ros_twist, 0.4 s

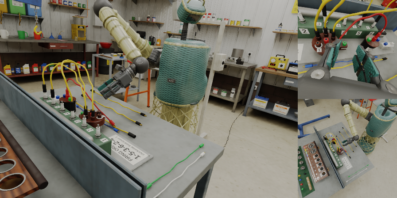R 750 -177 157, 63 -50 -59, -62 -78 1, 43. Base. Camera 1486 367 467, -87 -36 -34, -41 91 11

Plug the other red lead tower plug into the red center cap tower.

twist: {linear: {x: 0.055, y: 0.121, z: -0.128}, angular: {x: 0.26, y: 0.30, z: -0.04}}
gripper: {position: 0.043}
cmd_vel: {linear: {x: 0.000, y: 0.000}, angular: {z: 0.000}}
